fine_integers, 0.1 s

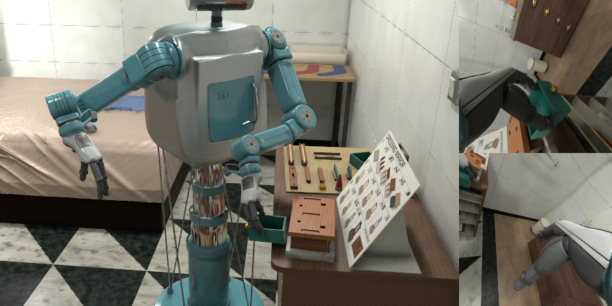R 189 -540 239, -1 1 -100, 100 -1 -1, 96, tips 15 -12 123, 21 106 124, 4 106 125. L 391 -123 68, 33 25 -91, -62 79 -1, 81, tips 15 2 125, 21 -94 125, 5 -94 125. Base. Camera 1348 -1089 832, -70 61 -38, 66 75 1
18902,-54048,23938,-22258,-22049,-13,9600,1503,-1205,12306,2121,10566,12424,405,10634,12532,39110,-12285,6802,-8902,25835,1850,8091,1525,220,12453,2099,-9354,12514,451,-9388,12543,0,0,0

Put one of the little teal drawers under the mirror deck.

18915,-54060,23931,-22258,-22052,-11,9600,1500,-1198,12309,2123,10560,12426,403,10630,12534,39810,-12129,6625,-8791,25513,1982,6607,1508,-1475,12556,2029,-8357,12568,491,-8690,12537,-2,1,0
